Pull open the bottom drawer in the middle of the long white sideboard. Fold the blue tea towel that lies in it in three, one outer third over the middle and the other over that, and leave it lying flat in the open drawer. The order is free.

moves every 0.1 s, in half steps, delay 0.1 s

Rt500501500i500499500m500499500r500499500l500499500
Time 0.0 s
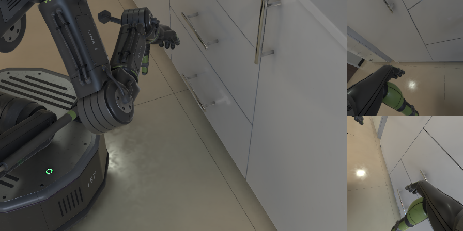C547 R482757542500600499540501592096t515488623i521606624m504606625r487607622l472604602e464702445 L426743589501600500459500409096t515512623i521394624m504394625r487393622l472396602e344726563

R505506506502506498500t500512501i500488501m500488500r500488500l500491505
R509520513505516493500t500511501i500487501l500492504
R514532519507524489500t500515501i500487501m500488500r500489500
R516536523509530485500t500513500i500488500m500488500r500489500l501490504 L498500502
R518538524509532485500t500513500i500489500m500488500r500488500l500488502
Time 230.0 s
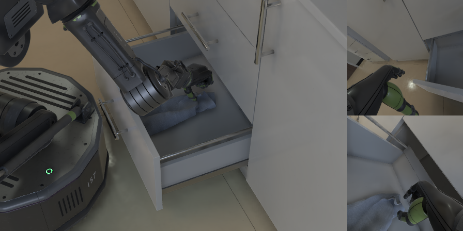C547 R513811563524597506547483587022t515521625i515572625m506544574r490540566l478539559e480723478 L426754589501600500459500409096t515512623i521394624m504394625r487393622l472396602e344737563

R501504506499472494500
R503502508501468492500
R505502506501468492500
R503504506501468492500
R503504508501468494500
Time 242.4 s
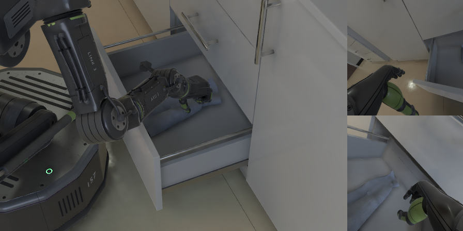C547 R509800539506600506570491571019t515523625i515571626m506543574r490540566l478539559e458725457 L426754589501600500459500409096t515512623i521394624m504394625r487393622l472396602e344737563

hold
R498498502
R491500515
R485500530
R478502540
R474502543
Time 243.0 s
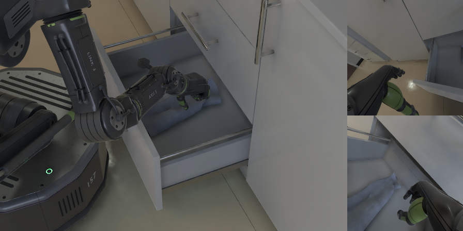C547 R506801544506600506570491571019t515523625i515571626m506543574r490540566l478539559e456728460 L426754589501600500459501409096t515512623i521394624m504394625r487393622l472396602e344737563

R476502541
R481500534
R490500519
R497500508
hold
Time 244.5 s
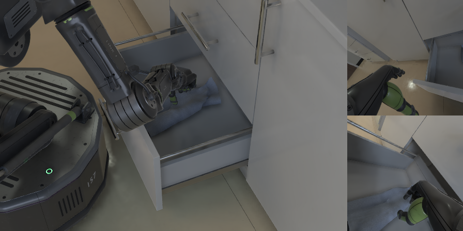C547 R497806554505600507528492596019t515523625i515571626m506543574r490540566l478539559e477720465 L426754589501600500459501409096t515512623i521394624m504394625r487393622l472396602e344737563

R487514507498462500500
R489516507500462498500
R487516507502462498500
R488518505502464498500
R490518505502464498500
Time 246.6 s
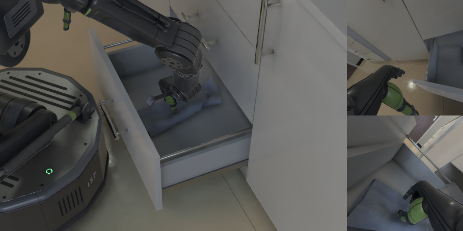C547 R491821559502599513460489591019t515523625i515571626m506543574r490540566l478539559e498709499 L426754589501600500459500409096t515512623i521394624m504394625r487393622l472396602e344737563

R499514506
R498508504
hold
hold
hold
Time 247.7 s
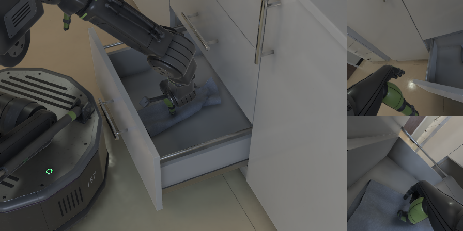C547 R492823560504599517481484597019t515523624i515571626m506543574r490540566l478539559e494714494 L426754589501600500459500409096t515512623i521394624m504394625r487393622l472396602e344737563

R504498500504524502500
R502498502502514502500
hold
hold
hold
R502502504492508499500
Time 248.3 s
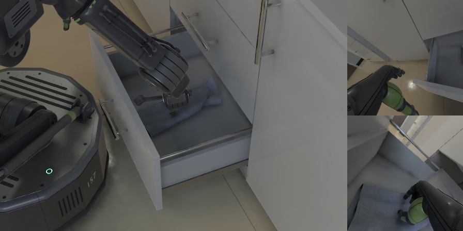C547 R493823561505598518490483598019t515523624i515571626m506543574r490540566l478539559e490717489 L426754589501600500459500409096t515512623i521394624m504394625r487393622l472396602e344737563

R505504506482516498500
R505504508478520498500
R507502505480518500500
R506502501488510499500t501500500
R502500502496504498500
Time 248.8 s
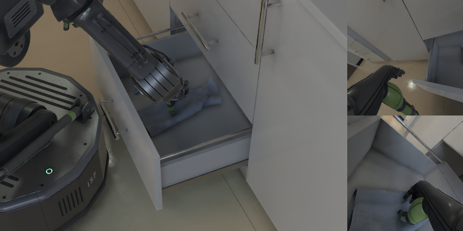C547 R494824561507600501504499600019t515523624i515571626m506543574r490540566l478539559e484722486 L426754589501600500460500409096t515512623i521394624m504394625r487393622l472396602e344737563

hold
hold
Rt500499500
R500500498t499505500i500494500
R500502496
R499502494t500505500i501493500
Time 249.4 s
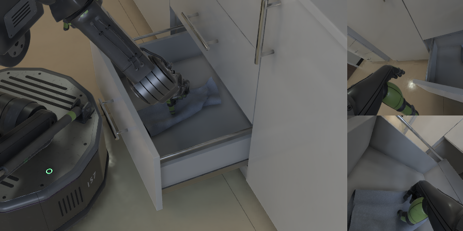C547 R494824561507600501505499600016t515525625i515568626m506543574r490540566l478539559e484722485 L426754589501600500459500409096t515512623i521394624m504394625r487393622l472396602e344737563

Rt500505500i501493500
R500502496t500505500i500493500
R499502494t500505500i500493500
R499502494t500505500i500493500
R499502494t500505500i501493500
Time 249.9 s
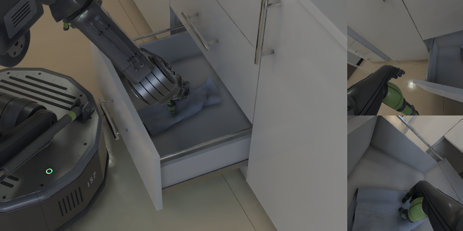C547 R494824560507600501505499600005t515531625i516558626m506544574r490540566l478539559e484722485 L426754589501600500460501409096t515512623i521394624m504394625r487393622l472396602e344737563

Rt500505500i501492499
R500502496t500506500i501492498
R500502496t500506500i501493498
Rt500507500
Rt501506498
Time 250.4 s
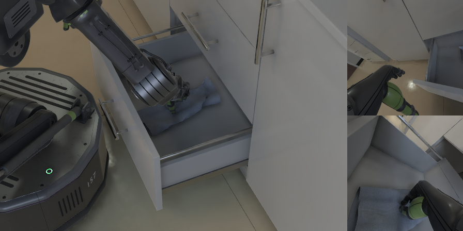C547 R494824559507600501505499600000t515536626i517551626m506544574r490540566l478539559e484722484 L426754589501600500460501409096t515512623i521394624m504394625r487393622l472396602e344737563

Rt501514495i502487495m500500498r500501498l501500498
Rt502520492i504480492m500500497r500500497
Rt502522491i504479490m500500497l501501497
Rm500500497r500500497
Rt502523491m500500497r500500497l501500498
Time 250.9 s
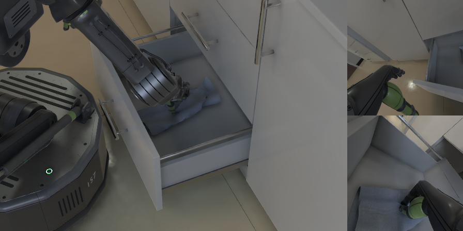C547 R494824559507600501505499600000t515537625i517550625m506544571r490540563l479540556e484722484 L426754589501600500460501409096t515512623i521394624m504394625r487393622l472396602e344737563

Rm500500497r500500497l500500498
R498498500m500500497r500500497l500500498
R496490502i504479490m500500497l500500498
R495486507m500500497r500501497l500501498
R495488511m500500497l500501498
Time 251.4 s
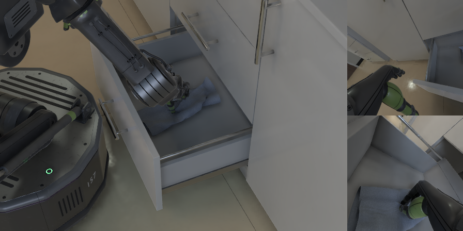C547 R494823559507600501505499600000t515537625i517551625m506544566r490540559l479540553e483722483 L426754589501600500459500409096t515512623i521394624m504394625r487393622l472396602e344737563

R491490515m500500497l500501498
R490492517m500501498r500501498
R491496515l500501499
Rm500501499r499501499
Rr499502499
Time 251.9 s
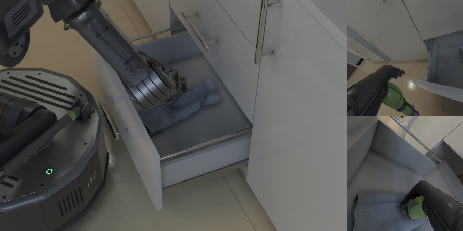C547 R492822563507600501505499600000t515537625i517551625m506545563r490542556l478541551e482723484 L426754589501600500459500409096t515512623i521394624m504394625r487393622l472396602e344737563

hold
hold
R496504500504492504500
R494508501511486507500
R502508498513486507500
R504506496511488505500
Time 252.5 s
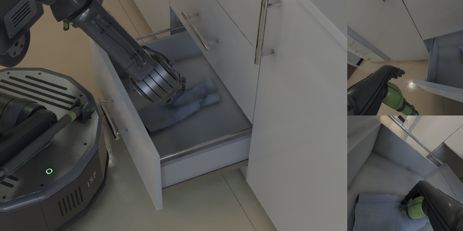C547 R491823563503600508497492600000t515537625i517551625m506545563r490543556l478542551e489718490 L426754589501600500460500409096t515512623i521394624m504394625r487393622l472396602e344737563

hold
R500500498500498502500
hold
hold
hold
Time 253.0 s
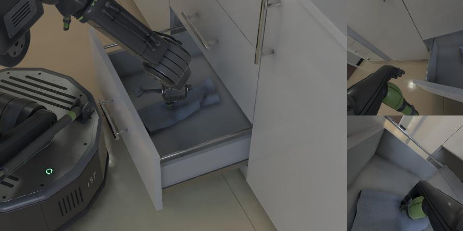C547 R492824563501599510494490599000t515537625i517550625m506545563r490543556l478542551e492716493 L426754589501600500459500409096t515512623i521394624m504394625r487393622l472396602e344737563

hold
R498500504
R499498506t502517494i503485494m500500502r500499501l500500501
R499498506t501502498i500502499m500499506r500498504l500500503
R501498506t500490499i498518501m500497508r500498508l501497507
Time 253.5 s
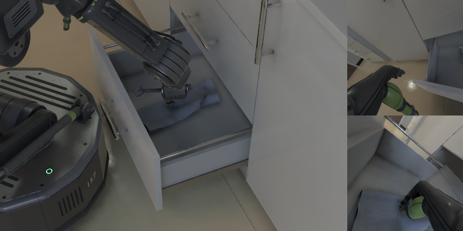C547 R491824564501599510494490599000t515536624i517552625m506544566r490541558l478542553e492716494 L426754589501600500460500409096t515512623i521394624m504394625r487393622l472396602e344737563

R499498508t500488500i498519500m500499508r500499505l501498504
R499498508t500487500i498518500m500500506
R499498506t500494500i500507499r500500502l500500502
R499498506i500502500
R499498506
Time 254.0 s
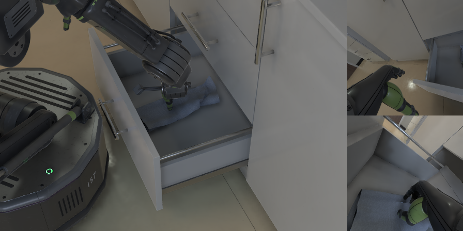C547 R491823566501599510494490599017t515524624i515570625m506544574r490541564l478539558e492716495 L426754589501600500459500409096t515512623i521394624m504394625r487393622l472396602e344737563

R500498504r500500502l501500502
R500498502i500499500
hold
hold
R498480500
R498462500
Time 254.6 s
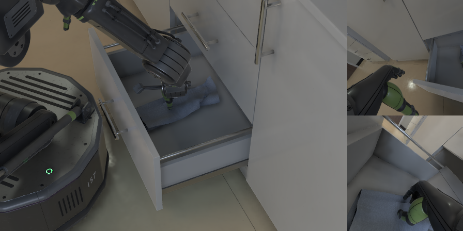C547 R491821566501599510494490599017t515524624i515569625m506544574r490541566l479539560e492716494 L426755589501600500459500409096t515512623i521394624m504394625r487393622l472396602e344737563

R503458494500508502500
R505462489500516502500
R510466483500524500500
R516470480500530500500
R522474478500536502500
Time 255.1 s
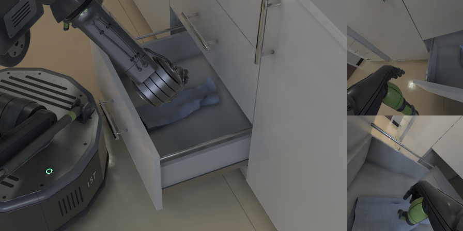C547 R493812562502600510514490599017t515524624i515569625m506544574r490541566l479539560e483720476 L426754589501600500460500409096t515512623i521394624m504394625r487393622l472396602e344737563

R524476478500536500500
R524478476500536500500
R524478474500536500500
R521476472500534500500
R523476468500534500500
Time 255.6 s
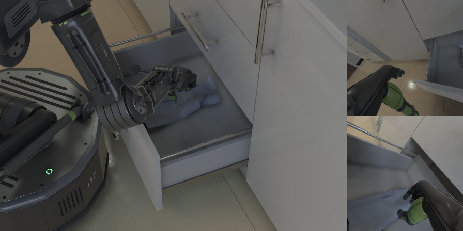C547 R498807555504600509542490590017t515524624i515569625m506544574r490541566l479539560e464728466 L426754589501600500459500409096t515512623i521394624m504394625r487393622l472396602e344737563

R525478465500536500500
R525480463498536500500
R523480464498532500500
R521482468500528500500
R514488479500518500500
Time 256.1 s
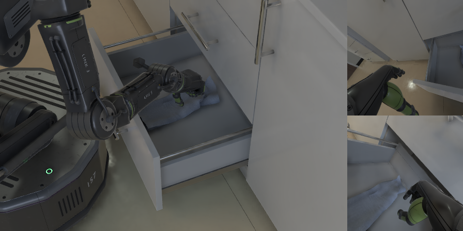C547 R505801545505600507569491572017t515524624i515569625m506544574r490541566l479539560e449731464 L426754589501600500459501409096t515512623i521394624m504394625r487393622l472396602e344737563

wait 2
R500498502
hold
R498498504
R494500519
R487502533
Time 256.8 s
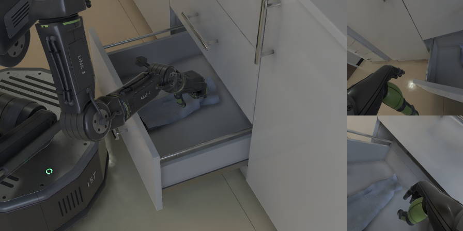C547 R505801546506600507569491572017t515524624i515569625m506544574r490541566l479539560e448732465 L426754589501600500459501409096t515512623i521394624m504394625r487393622l472396602e344737563

R484502542
R482502546
R484500544
R487500533
R492500519
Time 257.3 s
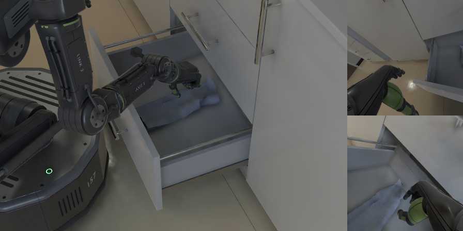C547 R501802557506600507569491572017t515524624i515569625m506544574r490541566l479539560e445736474 L426754589501600500460500409096t515512623i521394624m504394625r487393622l472396602e344737563

hold
R500498502500502500500
hold
hold
R495516509498488500500
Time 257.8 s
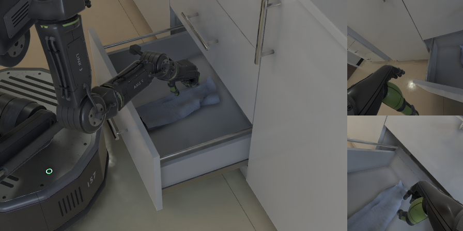C547 R501802558506600507570491571017t515524624i515569625m506544574r490541566l479539560e444736475 L426754589501600500459501409096t515512623i521394624m504394625r487393622l472396602e344737563

R490536517494474501500
R488548523492468503500
R486550523492466505500
R486550523494464505500
R488548521494466503500
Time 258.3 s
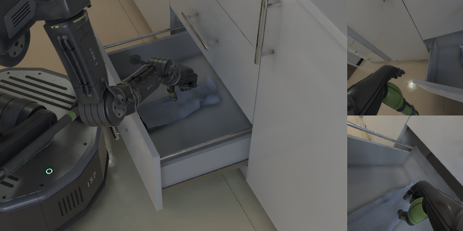C547 R497815563502600502544498590017t515524624i515569625m506544574r490541566l479539560e460734478 L426754589501600500459501409096t515512623i521394624m504394625r487393622l472396602e344737563

R493542515496476502500
R495536509498488502500
R496532504498496500500
R498526504
R500514502
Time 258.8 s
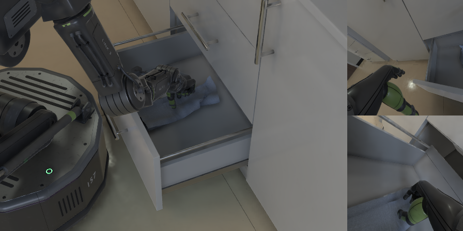C547 R497824565501600500537500593017t515524624i515569625m506544574r490541566l479539560e466733485 L426754589501600500459500409096t515512623i521394624m504394625r487393622l472396602e344737563

R500504500
R498500500
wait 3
R500500500
hold
R500502500
R500504500
hold
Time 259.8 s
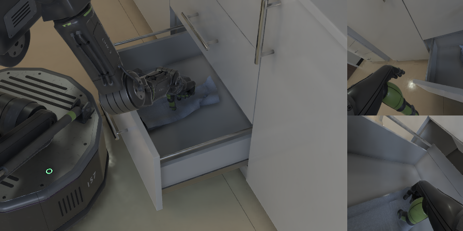C547 R496825565501600500537500593017t515524624i515569625m506544574r490541566l479539560e466733486 L426754589501600500459501409096t515512623i521394624m504394625r487393622l472396602e344737563

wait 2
R497502492t500500501
R496502484
R496502478t500500501
R496504476i499500500
R496504476t500498500
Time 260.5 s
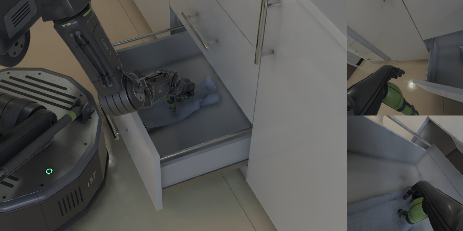C547 R496825562501600500537500593014t515527624i515569625m506544574r490541566l479539560e466732483 L426754589501600500459501409096t515512623i521394624m504394625r487393622l472396602e344737563

R496504476t500496500
R496502476
R496502480t499495501i500499500
R497504486
hold
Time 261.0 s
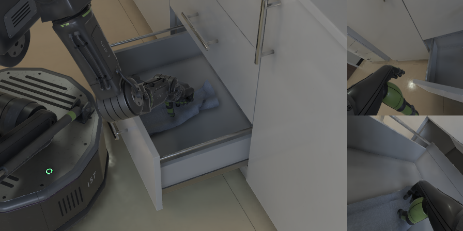C547 R495825557501600500537500593016t515525624i515569625m507544574r490541566l479539560e465732479 L426754589501600500459501409096t515512623i521394624m504394625r487393622l472396602e344737563

R498504496
Rt499496500
R498504496
R501504490
R502502484
R504504480
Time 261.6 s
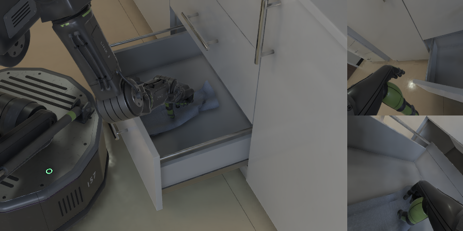C547 R496825555501600500537500593018t515523624i515569625m507544574r490541566l479539560e466731478 L426754589501600500459501409096t515512623i521394624m504394625r487393622l472396602e344737563

R504504480i501500500
R504504480
R504504480
R504502480t500498501
R504504480
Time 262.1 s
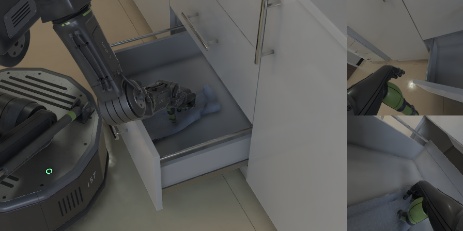C547 R497825551501600500537500593018t515524624i516569625m506544574r490541566l479539560e467729475 L426754589501600500459501409096t515512623i521394624m504394625r487393622l472396602e344737563

Ri499500500
hold
hold
R500484496
R499462494500500500500
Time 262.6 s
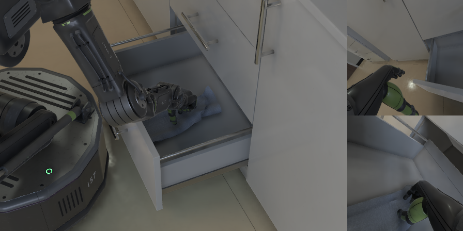C547 R497822550501600500537500593019t515522625i515569625m507544574r490541566l479539560e468729473 L426755589501600500459500409096t515512623i521394624m504394625r487393622l472396602e344737563

R507448489504508500500t499500500
R516444482506516497500t500502499
R525446473506526497500
R534448462508532497500
R541452448506534497500
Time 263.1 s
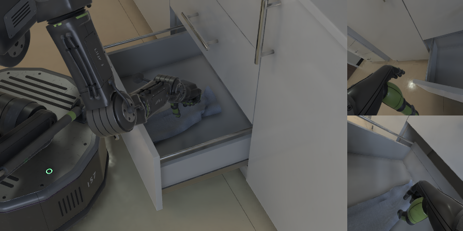C547 R502810544503600505552495585017t515524624i515569625m507544574r490541566l479539560e460727462 L426754589501600500460500409096t515512623i521394624m504394625r487393622l472396602e344737563

R542456442504532498500
R537466444502528498500
R529474453502522498500
R516486474
hold
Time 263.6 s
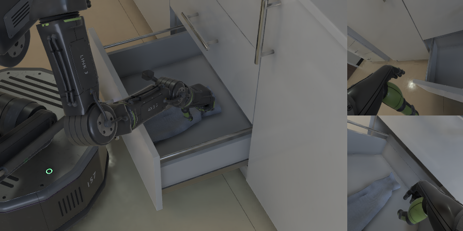C547 R511801531505600507569491571017t515524624i515569625m507544574r490541566l479539560e452725455 L426754589501600500459500409096t515512623i521394624m504394625r487393622l472396602e344737563

hold
hold
hold
R493500515
R489500531
R484502542
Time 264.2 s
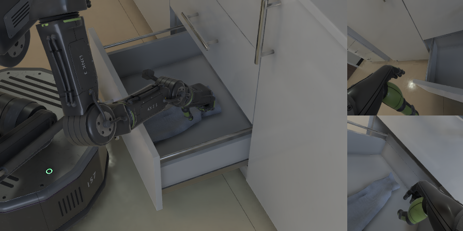C547 R510802535506600506569492572017t515524624i515569625m507544574r490541566l479539560e451727457 L426754589501600500459501409096t515512623i521394624m504394625r487393622l472396602e344737563

R482502546
R484502542
R487500535
R492500521
R497498506500502500500
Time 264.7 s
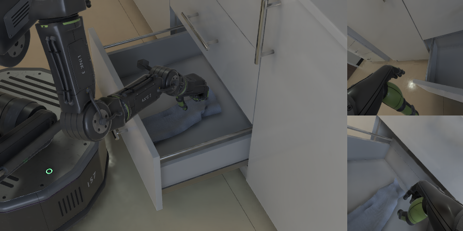C547 R506802544505600506569492572017t515524624i515569625m507544574r490541566l479539560e448732464 L426754589501600500460501409096t515512623i521394624m504394625r487393622l472396602e344737563

R500498500
hold
R500500504
R502506524498496496500
R507514546495494492500
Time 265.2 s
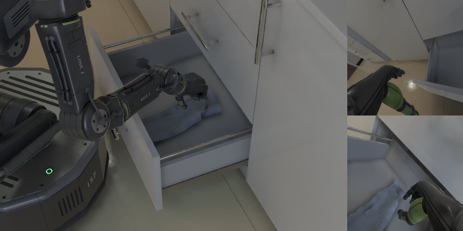C547 R507803546506600506569491572017t515524624i515569625m507544574r490541566l479539560e448733466 L426754589501600500459501409096t515512623i521394624m504394625r487393622l472396602e344737563

R510520563495492488500
R513522571494490484500
R521520566494490480500
R528516560496490480500
R532514555498488478500
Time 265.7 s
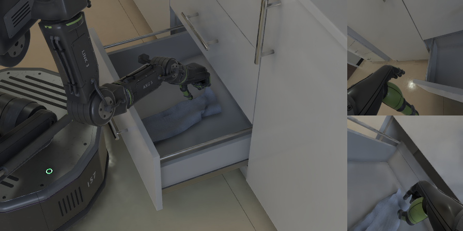C547 R512809563520598502561486578017t515524624i515569625m506544574r490541566l479539560e449738484 L426754589501600500460501409096t515512623i521394624m504394625r487393622l472396602e344737563

R533514553500488478500
R531514547500490480500
R530514541498492484500
R521514534
R517512526500498496500
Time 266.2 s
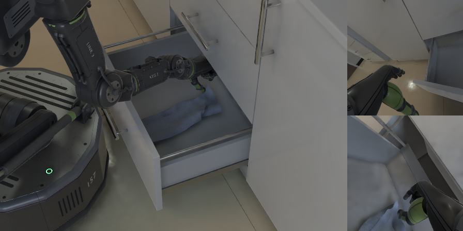C547 R521813575534594504551478583017t515524624i515569625m506544574r490541566l479539560e452738499 L426754589501600500460500409096t515512623i521394624m504394625r487393622l472396602e344737563

R509506513
hold
hold
hold
R498510502498496502500
R498520502496492502500
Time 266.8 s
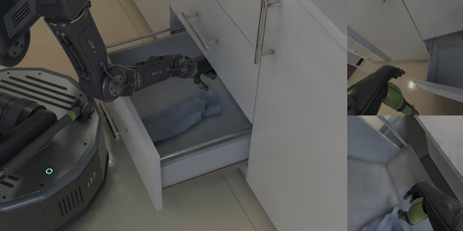C547 R521815576534594504550478584017t515524624i515569625m507544574r490541566l479539560e454738502 L426754589501600500460500409096t515512623i521394624m504394625r487393622l472396602e344737563

R500524502496490502500
R500524502496490502500
R498526500494490503500
R500522500494490503500
R500514500
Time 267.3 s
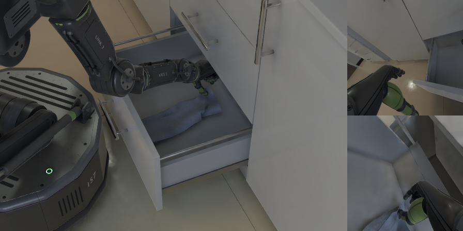C547 R521821577532595503543483589017t515524624i515569625m507544574r490541566l479539560e461735504 L426754589501600500459500409096t515512623i521394624m504394625r487393622l472396602e344737563

hold
R498498500500498502500
hold
R500498500500500500500
hold
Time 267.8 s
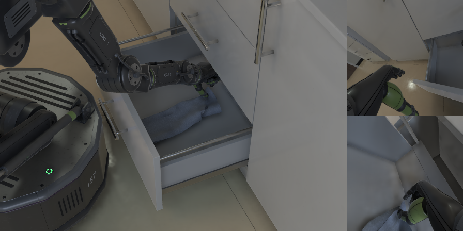C547 R521822576531595503541484590017t515524624i515569625m506544574r490541566l479539560e463735504 L426754589501600500459500409096t515512623i521394624m504394625r487393622l472396602e344737563

hold
R500498502492498501500
R500498504484498504500
R503496506482498504500
R501496506484498504500
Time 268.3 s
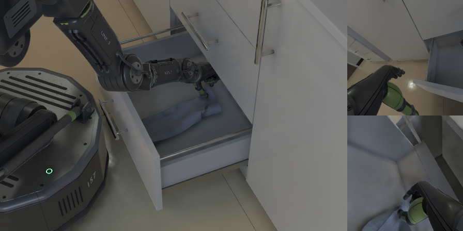C547 R522822577530595495540492591017t515524624i515569625m507544574r490541566l479539560e466734506 L426755589501600500460500409096t515512623i521394624m504394625r487393622l472396602e344737563

R500498502490498503500
R500498500
hold
hold
hold
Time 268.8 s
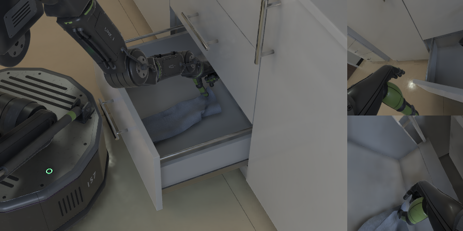C547 R522822577529595491540496592017t515524624i515569625m507544574r490541566l479539560e467733507 L426755589501600500459500409096t515512623i521394624m504394625r487393622l472396602e344737563

R498498498t500504500i500495500
R498498496
R498498496t500504500i500494500
R498498496t500504500i501494500
R498500496i501494500
R500500496t500504500i501494500
